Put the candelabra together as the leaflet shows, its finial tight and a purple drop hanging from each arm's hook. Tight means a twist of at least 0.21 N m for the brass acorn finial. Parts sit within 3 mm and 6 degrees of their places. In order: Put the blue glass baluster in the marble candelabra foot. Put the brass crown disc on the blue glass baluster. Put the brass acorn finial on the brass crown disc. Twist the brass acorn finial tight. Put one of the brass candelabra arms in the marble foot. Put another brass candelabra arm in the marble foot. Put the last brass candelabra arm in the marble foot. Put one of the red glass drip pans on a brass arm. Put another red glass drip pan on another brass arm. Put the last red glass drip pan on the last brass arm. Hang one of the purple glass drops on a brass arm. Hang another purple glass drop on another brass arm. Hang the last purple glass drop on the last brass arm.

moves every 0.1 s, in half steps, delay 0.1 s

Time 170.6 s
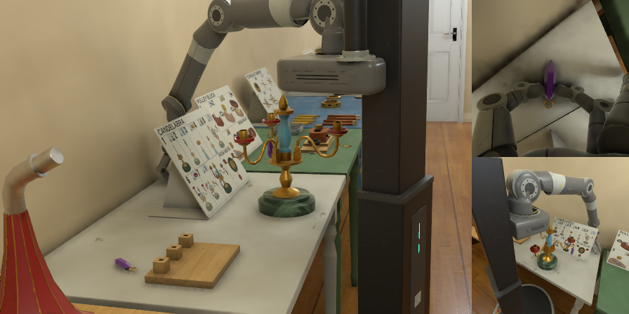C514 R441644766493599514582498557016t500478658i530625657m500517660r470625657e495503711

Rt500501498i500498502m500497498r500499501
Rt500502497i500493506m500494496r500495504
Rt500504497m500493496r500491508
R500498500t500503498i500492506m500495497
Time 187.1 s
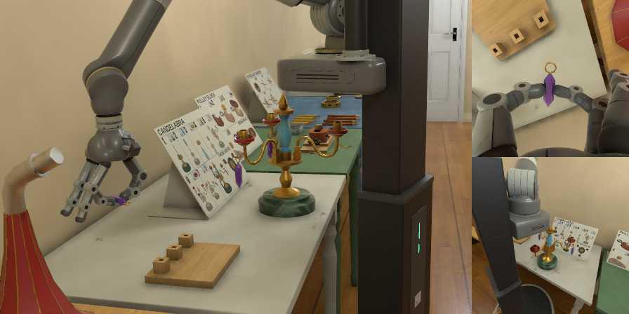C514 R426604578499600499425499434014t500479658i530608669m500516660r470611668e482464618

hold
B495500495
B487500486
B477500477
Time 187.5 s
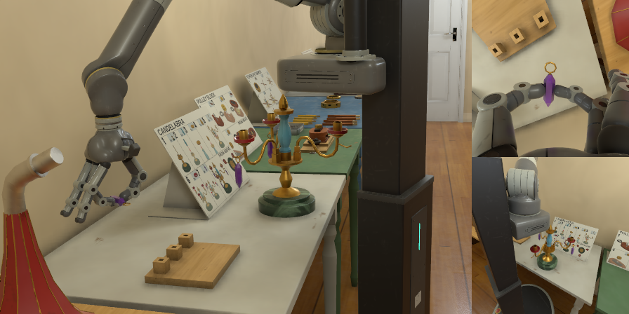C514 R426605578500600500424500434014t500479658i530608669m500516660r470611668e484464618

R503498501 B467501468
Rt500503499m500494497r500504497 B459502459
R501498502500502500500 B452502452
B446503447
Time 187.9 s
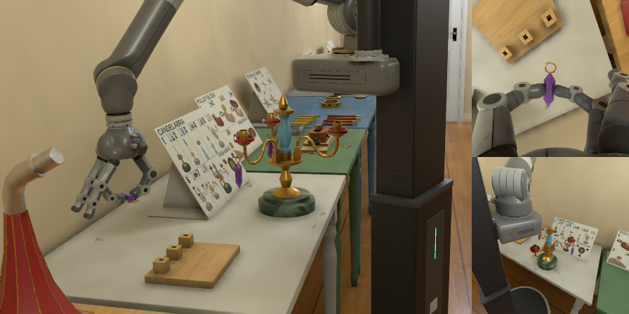C514 R433604586500600500418500443014t500479658i530608669m500515660r470612668e496464618

R502498499 B441503441
B436504439
R500500500 B433504436
B433504435
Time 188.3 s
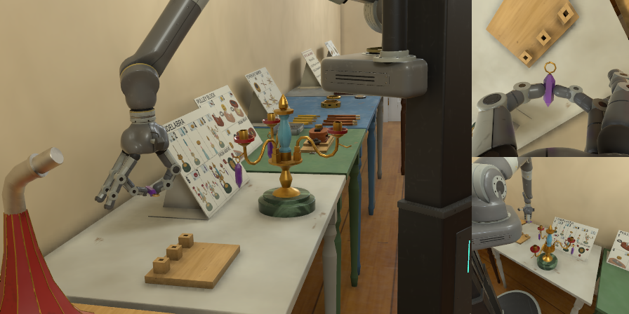C514 R446604596500600500408500460013t500479658i530608669m500515660r470613667e515464616

B434504435
B435504436
B438504439
B442503444
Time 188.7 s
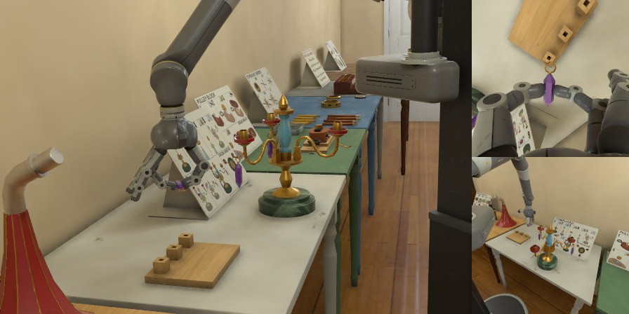C514 R463604604500600500402500480013t500479658i530608669m500515660r470613667e534464610

B448503450
B455502455
R499500502 B462502464
B470501472
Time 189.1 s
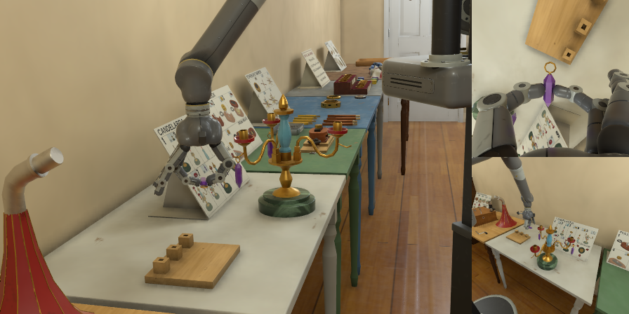C514 R476604607500600500400500495013t500479658i530608669m500515660r470613667e546464603

B480501481
R498500499 B490501490
hold
R500500500
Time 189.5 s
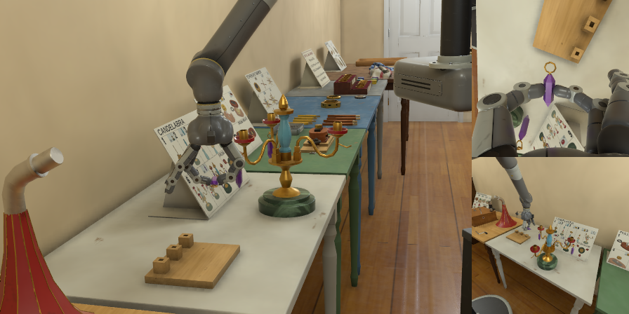C514 R480604607500600500400500499013t500479658i530608669m500515660r470613667e549464601

hold
hold
R504462501 B500500500
R507424505
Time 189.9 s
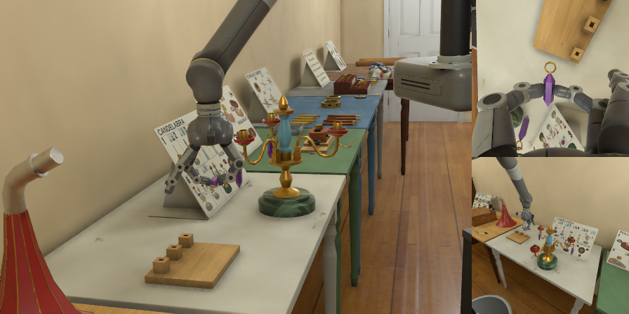C514 R481604607500600500400500499013t500479658i530608669m500515660r470613667e550462600

R516394510
R530382517
R542380526500506500500
R555388530498514499500
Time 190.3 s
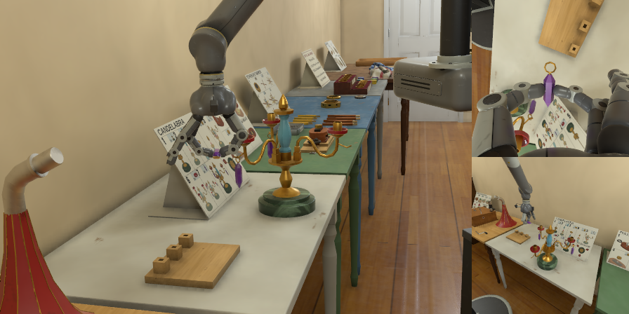C514 R484583609499600500400499499013t500479658i530608669m500515660r470613667e559449600

R569396538490528498500
R580406544484542498500
R592420550473548503500
R602434552466552507500
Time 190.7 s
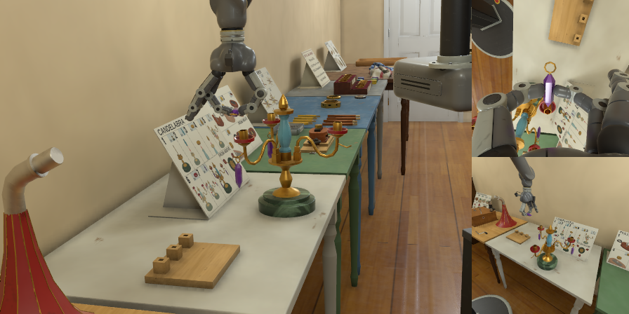C514 R501558618497600492403499524013t500479658i530608669m500515660r470613667e583428603

R610450555464552511500e594454511
R613464553465550515500e579460488
R614480550467552520500e565468485
R618496549468552523500e562478499
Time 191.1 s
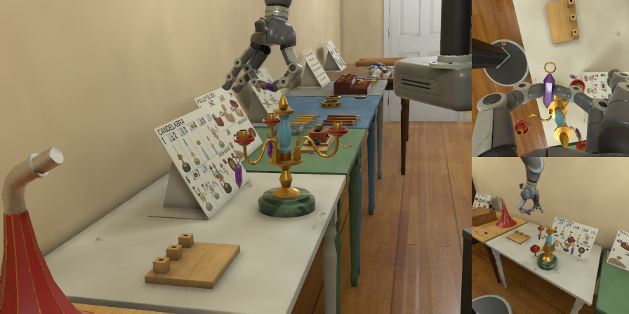C514 R525548629479594472420499560013t500479658i530608669m500515660r470613667e601419601

R621512548472550524500e560488517
R622526546475550527500e559498532
R615540540478550530500e556512550
R611552534480550531500
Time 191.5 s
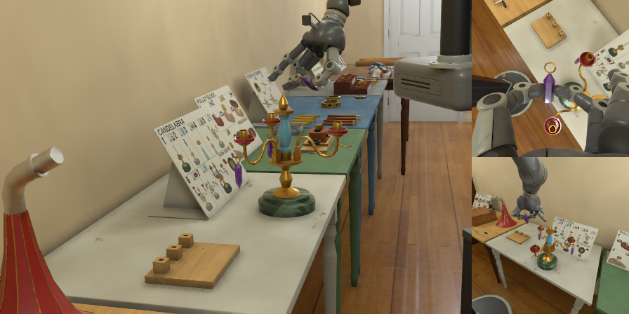C514 R550551639449580469449500586013t500479658i530608669m500515660r470613667e615418608

R604564529484550533500
R599572527490550533500
R586574520494546530500
R569572514496540528500
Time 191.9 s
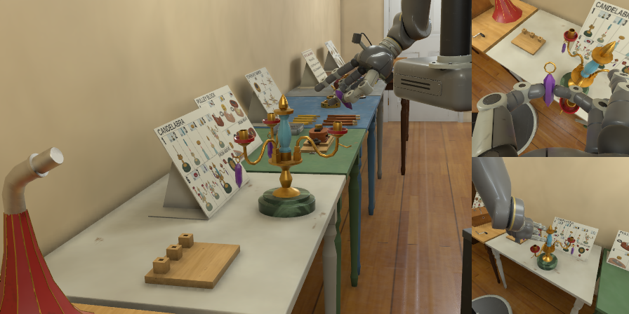C514 R570563645424563484480501598013t500479658i530608669m500515660r470613667e626426624

R558572510499538525500
R550574509501536522500
R542578509503534516500
R537582509504532512500
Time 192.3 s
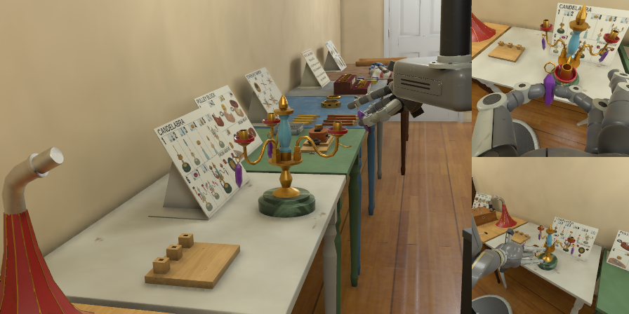C514 R584581649411545510513502599013t500479658i530608669m500515660r470613667e653455647

R523584508503526510500e562620541
R502586511501518504500
R481570512500510500500
R466544513499504497500
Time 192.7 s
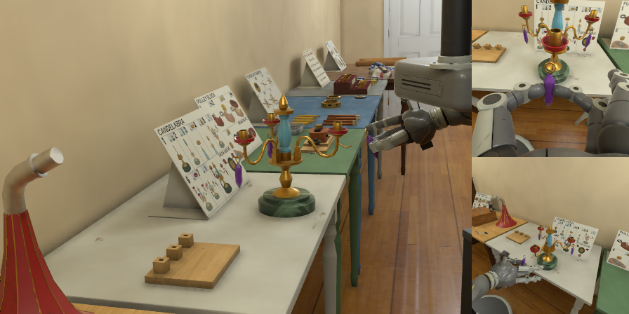C514 R588600651412539526529502596013t500479658i530608669m500515660r470613667e661479655

R469520508
R482508504
hold
hold
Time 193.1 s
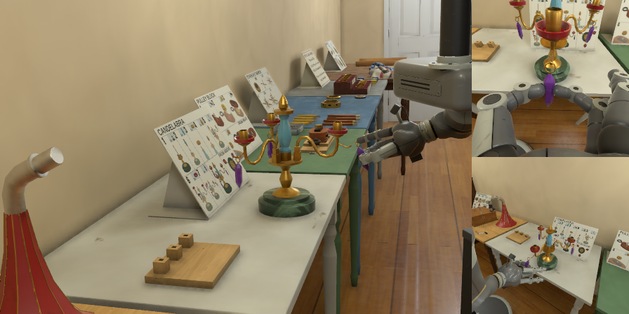C514 R582604653412540527530502595013t500479658i530608669m500515660r470613667e658482657

R500498500
hold
hold
R494502504500498500500
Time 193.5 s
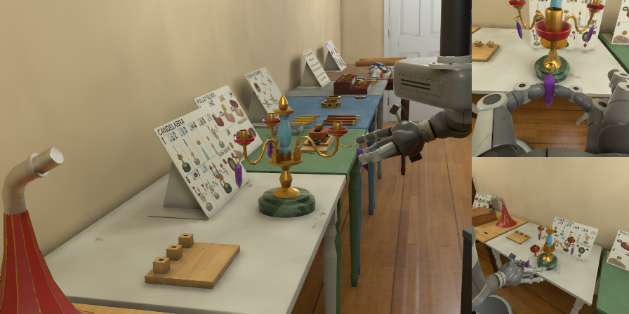C514 R582604653412540527530502595013t500479658i530608669m500515660r470613667e658482657

R484508509498494499500
R478510509498494499500
R478510507
R485510505
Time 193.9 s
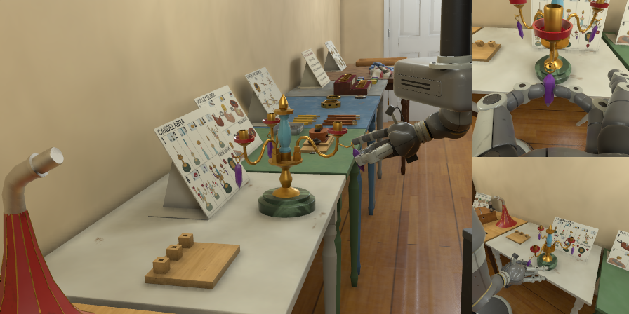C514 R578606655412540524527502596013t500479658i530608669m500515660r470613667e654483658

R492510504
R495506502
R497502501
hold
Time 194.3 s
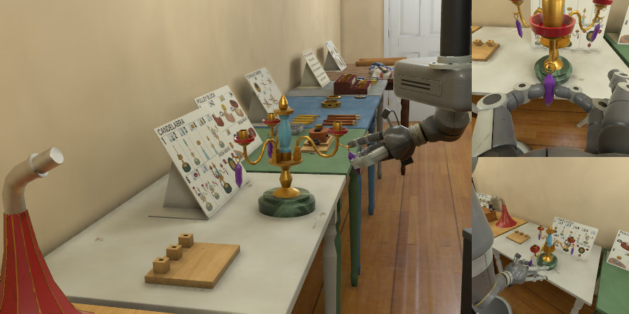C514 R577608656412540524527502596013t500479658i530608669m500515660r470613667e653484659

hold
hold
Rt500502499m500496498r500502499
R503500499t500501500m500499500r500501500
R504498499t500499500m500501500
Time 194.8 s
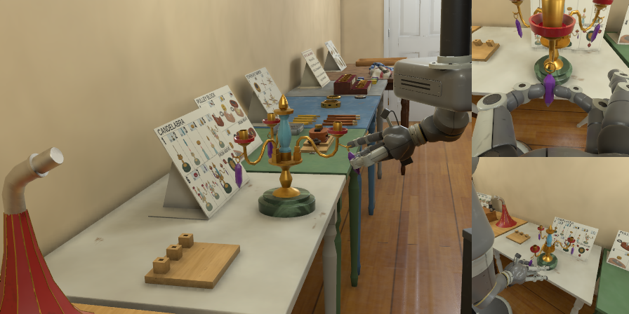C514 R577608656412540524527502596014t500479658i530608669m500515660r470614666e653484659

R503498499t500497500m500502500
Rt500496500m500503500
Rt500495500i500501499m500505500
Rt500494500i500509494m500509500r500507495
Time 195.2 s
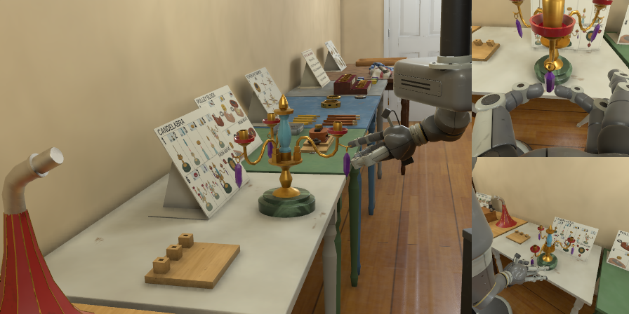C514 R577608655412540524527502596019t500476658i530608669m500518660r470612667e653484658

Ri500512492m500508500r500506495
Rt500497500i500513491r500506495
R504498499t500499500i500509493r500508493
R517492495
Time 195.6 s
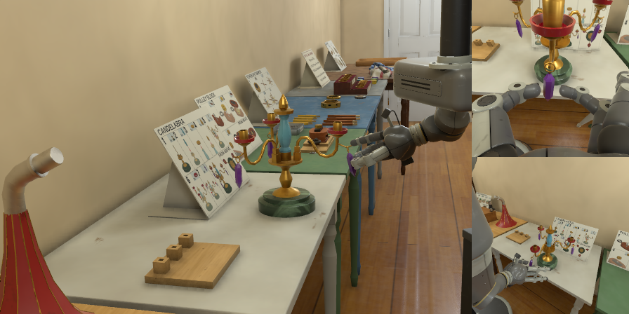C514 R577607655412540524527502596032t500471658i530621660m500526660r470619662e653484658

R531484492t500498500i500503497m500503500
R543474488500498500500t500491502m500511504
R552464485t500488510m500519517r500502499
R566452483t500483516i500501499m500516516
